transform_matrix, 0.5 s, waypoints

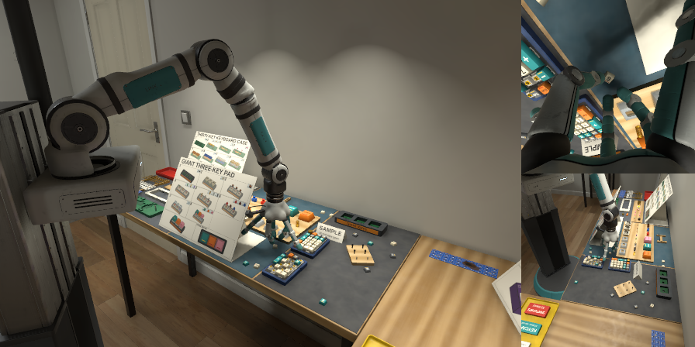R 577 145 42, 0 0 -100, 72 70 0, 27, tips 0 -21 147, 110 -36 132, 13 17 146, -13 17 147, -110 -36 132. Base. Camera 255 -787 644, 26 90 -34, 96 -29 -2
matrix: -0.697 0.717 -0.002 0.577 0.717 0.697 0.001 0.145 0.002 0.000 -1.000 0.042; gripper: 0.027; thumb: 0.000 -0.021 0.147; index: 0.110 -0.036 0.132; middle: 0.013 0.017 0.146; ring: -0.013 0.017 0.147; little: -0.110 -0.036 0.132
base: 0.000 0.000 0.000

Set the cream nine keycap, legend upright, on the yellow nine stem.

matrix: -0.673 0.739 -0.003 0.581 0.739 0.673 0.000 0.143 0.002 -0.002 -1.000 0.014; thumb: 0.000 -0.022 0.147; index: 0.113 -0.036 0.130; middle: 0.013 0.018 0.147; ring: -0.013 0.018 0.147; little: -0.114 -0.037 0.128
